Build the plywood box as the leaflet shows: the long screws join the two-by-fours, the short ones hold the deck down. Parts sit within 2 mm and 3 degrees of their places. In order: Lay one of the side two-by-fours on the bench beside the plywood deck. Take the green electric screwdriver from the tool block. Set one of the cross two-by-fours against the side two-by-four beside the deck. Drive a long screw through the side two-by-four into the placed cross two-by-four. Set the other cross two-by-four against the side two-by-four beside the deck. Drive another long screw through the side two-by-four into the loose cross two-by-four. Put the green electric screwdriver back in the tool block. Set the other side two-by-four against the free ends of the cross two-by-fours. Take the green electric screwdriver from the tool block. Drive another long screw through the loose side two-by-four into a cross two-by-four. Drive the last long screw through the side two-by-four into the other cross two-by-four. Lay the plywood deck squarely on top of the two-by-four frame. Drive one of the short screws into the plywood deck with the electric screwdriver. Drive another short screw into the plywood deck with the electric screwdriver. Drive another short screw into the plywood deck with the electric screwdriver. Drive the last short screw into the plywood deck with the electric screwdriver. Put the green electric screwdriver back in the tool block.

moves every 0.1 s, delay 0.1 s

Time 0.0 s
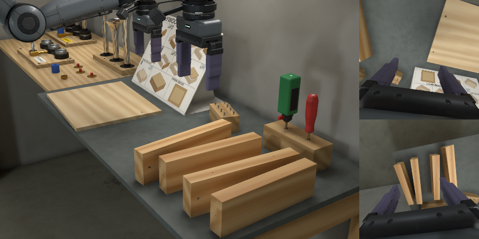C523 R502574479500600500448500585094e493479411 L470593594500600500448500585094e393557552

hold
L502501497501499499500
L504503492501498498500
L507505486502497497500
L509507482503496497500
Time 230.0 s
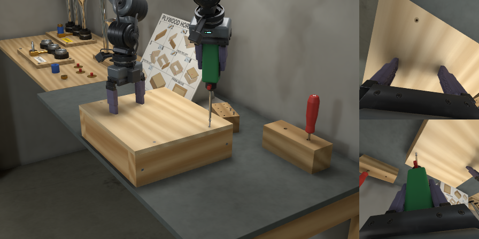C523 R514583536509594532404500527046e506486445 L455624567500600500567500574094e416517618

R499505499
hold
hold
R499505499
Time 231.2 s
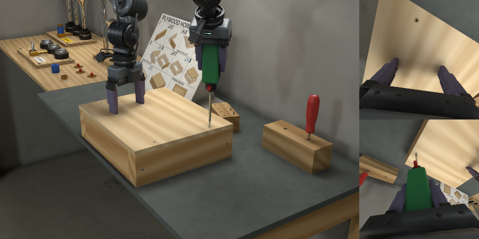C523 R514584536509594532404500527046e506486445 L455624567500600500567500574094e416517618

hold
hold
hold
R500505499
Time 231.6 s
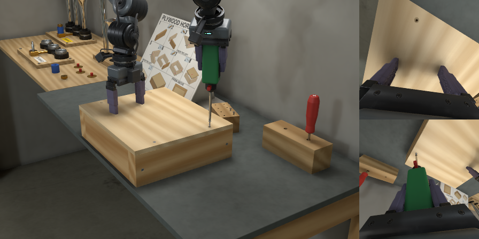C523 R514584536509594532404500527046e506486445 L455624567500600500567500574094e416517618

hold
R500507499
R499509499
R499511499
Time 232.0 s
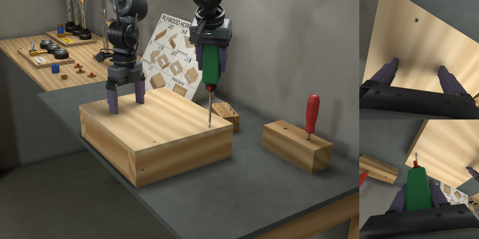C523 R515584536508594532404499527046e506486446 L455624567500600500567500574094e416517618

R499512499
R499513499
hold
hold
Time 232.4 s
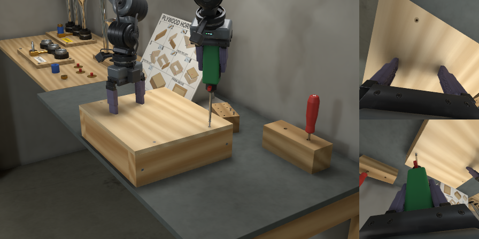C523 R515584536508594532404499526046e506486446 L455624567500600500567500574094e416517618

R498513499
hold
hold
R499513498
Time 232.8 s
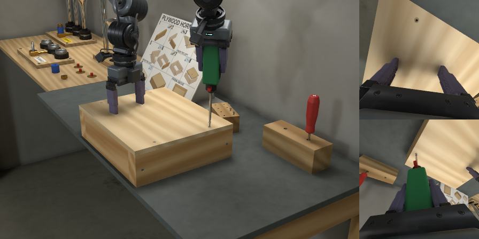C523 R515585536508594532404499526046e507487446 L455624567500600500567500574094e416517618

hold
hold
hold
R498512499
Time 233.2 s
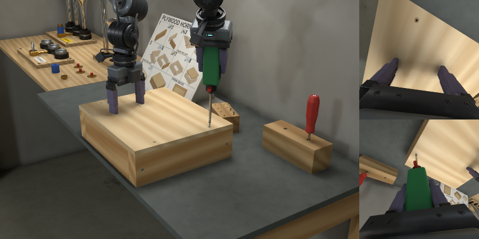C523 R515585536508594532404499526046e506487446 L455624567500600500567500574094e416517618

hold
R499512499
hold
hold
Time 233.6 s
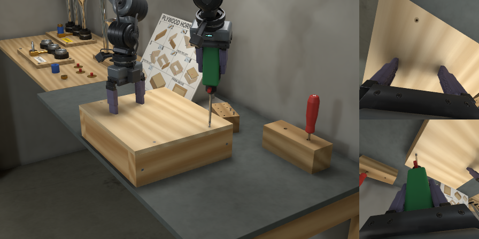C523 R515585536507594532403499526046e507487446 L455624567500600500567500574094e416517618

R498512499
hold
hold
hold
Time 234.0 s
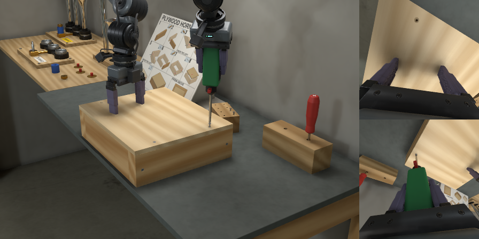C523 R515586536508594532403499526046e507487446 L455624567500600500567500574094e416517618

R499511499
R499511499
hold
R498511499
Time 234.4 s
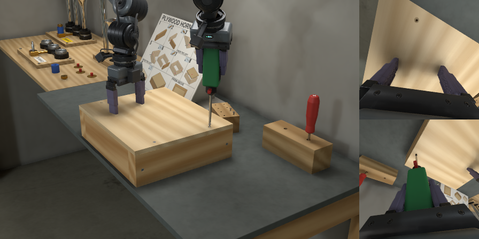C523 R515586536508594532403499526046e507487447 L455624567500600500567500574094e416517618

hold
R499511499
hold
R499511499
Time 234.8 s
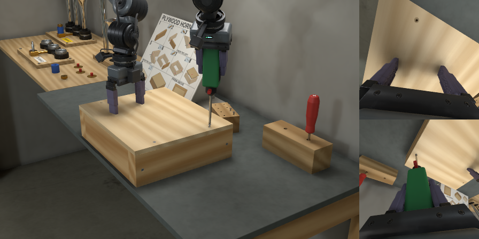C523 R515586536507594532403499526046e507487447 L455624567500600500567500574094e416517618

hold
hold
R499511499
hold
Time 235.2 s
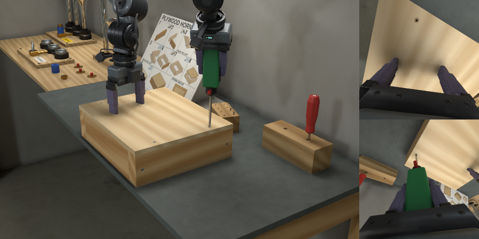C523 R515587536507594532403499526046e507487447 L455624567500600500567500574094e416517618

hold
R498511499
hold
R499511499
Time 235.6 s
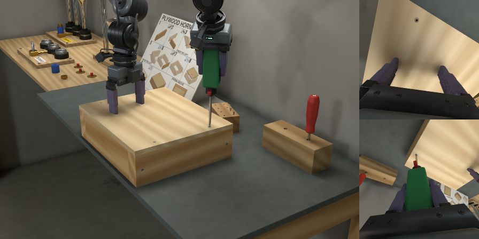C523 R515587536508594532403499526046e507488447 L455624567500600500567500574094e416517618

hold
hold
hold
hold
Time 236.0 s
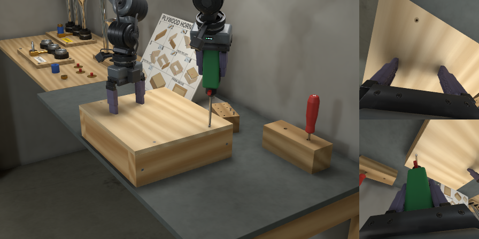C523 R515587536507594532403499526046e507488447 L455624567500600500567500574094e416517618

hold
hold
hold
hold
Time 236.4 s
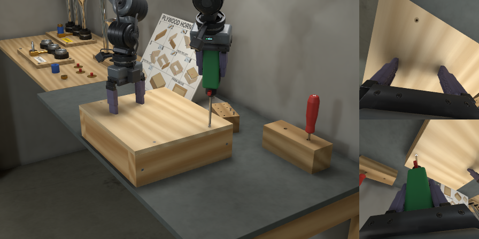C523 R515587536508594532403499526046e507488447 L455624567500600500567500574094e416517618

R499512499
R499514499
hold
R498514498
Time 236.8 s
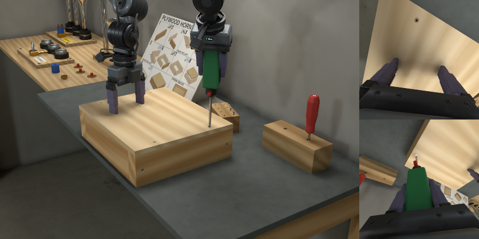C523 R515587536507595532403499525046e507488447 L455624567500600500567500574094e416517618

R498514498
hold
R499515498
hold
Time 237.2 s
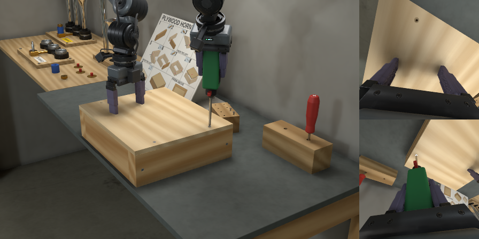C523 R515588536507594532403499525046e507488447 L455624567500600500567500574094e416517618

hold
hold
R498515499
hold
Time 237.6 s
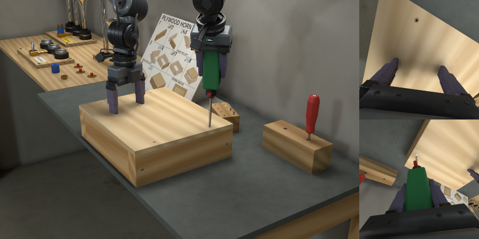C523 R515588536507594532403499525046e507488447 L455624567500600500567500574094e416517618

hold
R499515498
hold
hold
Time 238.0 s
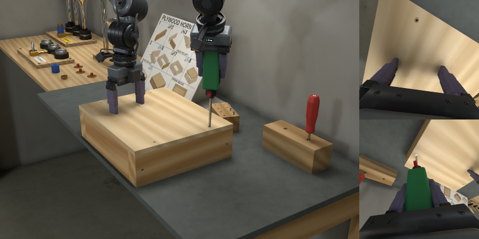C523 R515588536507595532403499524046e507488447 L455624567500600500567500574094e416517618

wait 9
R498510498 L499496501
R498506498e500498498 L498484502
R499502499e500498500 L491469507
R500498500 L484462515
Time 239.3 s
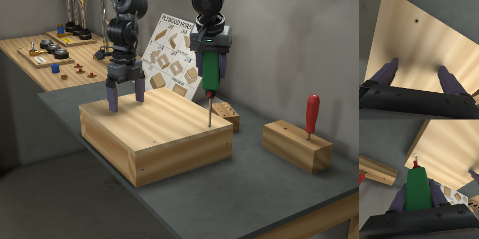C523 R514588536508594533403499526046e507487446 L455619568500600500567500574094e415513623

R500490500 L473471526e483480535
R501482502 L464483532
R505482512500499500500 L460488536
R508487525500498500500 L459489537
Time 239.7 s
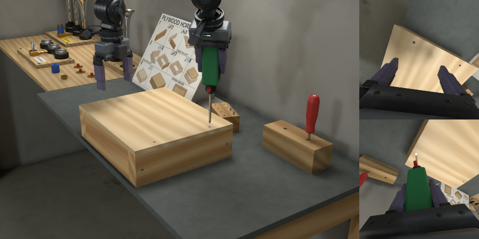C523 R515583536509594533404500527046e507486447 L442607580501600500567500574094e404506639

R513495537500497500500 L460490537
R516501544500496500500e513504544 L460490536e458484529
R516504547500496500500e511504547 L462490535e457482526
R517503547500496500500e507506546 L465491533
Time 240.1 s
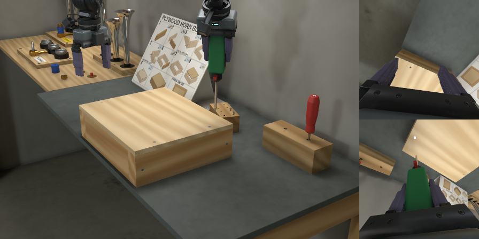C523 R521581553507594533402499522046e512487464 L424602596501600500567500574094e385499653

R517503546500496500500e504506546 L473493525
R517503546500497499500e502503549 L482496516
R517503545500497499500 L492498507
R516504544500496500500
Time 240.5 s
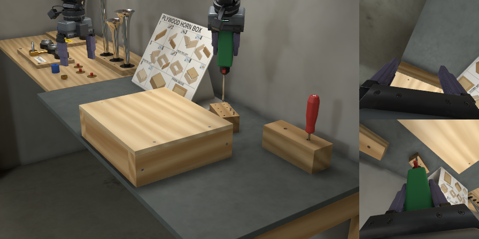C523 R528583574505594533401500517046e513489486 L413599606500600500567500574094e373495658

R514507538500497500500
R511511530500498499500
R507515517 L500501500
R503515506
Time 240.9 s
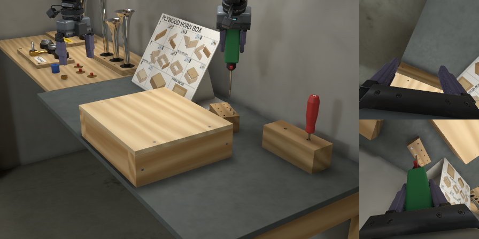C523 R534587590504594533401500512046e510493502 L413599606500600500567500574094e373495658

R501510500
hold
R501499500
hold
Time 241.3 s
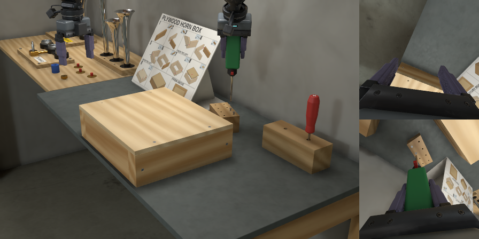C523 R534591590504594533401500512046e509494503 L413599606500600500567500574094e373495658

R500500500
R501505501
R501511502
R500511501
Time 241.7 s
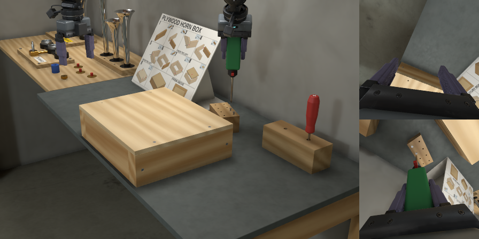C523 R535593591504594533401500512046e508496505 L413599606500600500567500574094e373495658

R500508500
R501506500
R501506500
R500505500
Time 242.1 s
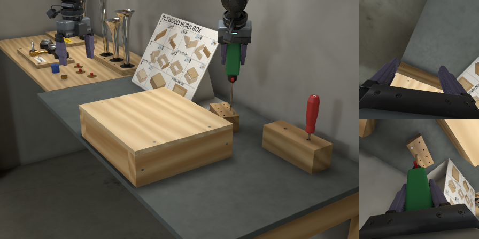C523 R535597591504594533401500512046e507497506 L413599606500600500567500574094e373495658

R500504500
R500504500
hold
R499502499
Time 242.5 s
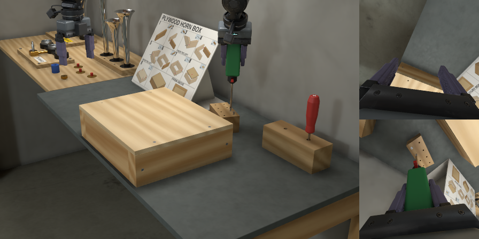C523 R535597591503594533401499512046e507498506 L414599606500600500567500574094e373495658

R499500498
R500497499500500500500
R500494500
R500491501
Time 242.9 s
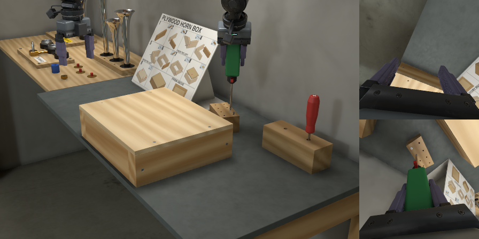C523 R534596591504594533401500512046e507497505 L413599606500600500567500574094e373495658

R501489500
R501487500e504490497
R501486500
R500483500
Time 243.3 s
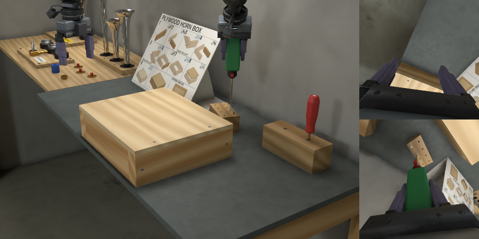C523 R535591591504594533401500512046e509494504 L413599606500600500567500574094e373495658

R500482500
R501484500
R500488500
R500493500
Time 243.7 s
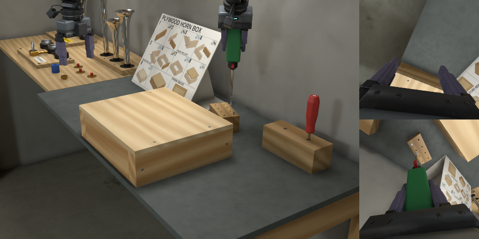C523 R535585590504594533401500512046e510491502 L413599606500600500567500574094e373495658

hold
hold
hold
R491494502
R479488505
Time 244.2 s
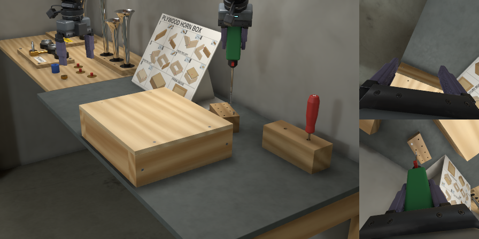C523 R534584590504594533401500512046e511490502 L413599606500600500567500574094e373495658

R467483507500501500500
R458481508500502500500e502493498
R452483510500503500500e500494503
R449487511500503500500e498499508
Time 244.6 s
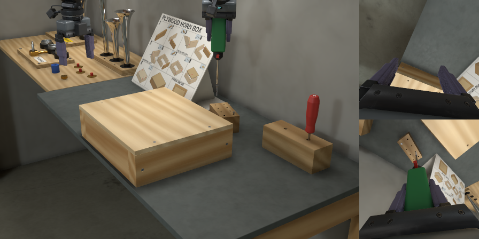C523 R518577594505594533401500515046e511488501 L413599606500600500567500574094e373495658

R447491511500502501500e496502513
R448494510500502501500e494504517
R448494511500502500500e493503519
R448494511500502500500e491503523
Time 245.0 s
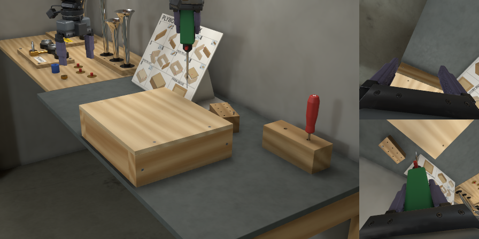C523 R495573599506594533402500518046e509489508 L413599606500600500567500574094e373495658

R452494510500502500500e490503523
R459498508500502500500e489504522
R475506505
R489513502
